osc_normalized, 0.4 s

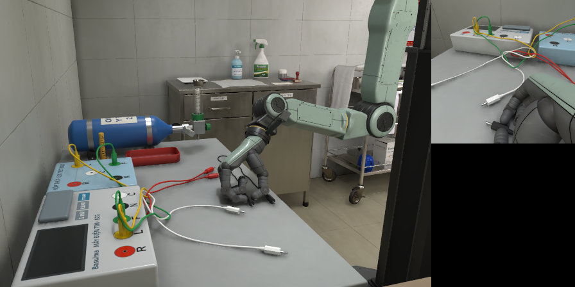R 520 220 1, -13 53 -84, 99 11 -8, 3, tips 23 37 129, 25 65 131, 7 52 89, -13 48 79. Base. Camera 716 999 385, -15 -95 -29, -99 15 0

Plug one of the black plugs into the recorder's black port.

[-0.001, 0.001, 0.014, 0.000, 0.000, 0.000, 1.00, 0.000, 0.023, -0.004, 0.001, -0.025, -0.009, 0.004, 0.002, -0.038, -0.002, 0.001, -0.029, 0.000, 0.000, 0.000]
